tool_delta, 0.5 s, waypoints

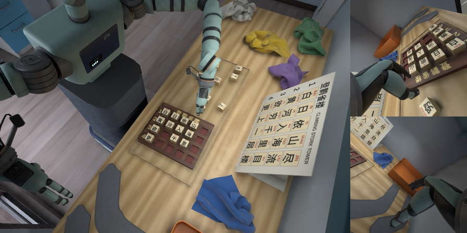R -292 496 91, 0 100 0, 82 0 -58, 81, tips 13 -10 103, 18 89 104, 3 90 105. L 97 744 448, 0 100 -1, 15 1 99, 20, tips 12 -17 104, 13 -62 105, 5 -36 62. Base. Camera 1580, -1 87 48, 100 1 0

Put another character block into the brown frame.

R500500500500500500500t500500500i500500500m500500500 L486548507499500488499t500500500i500500500m500500500 B500500500
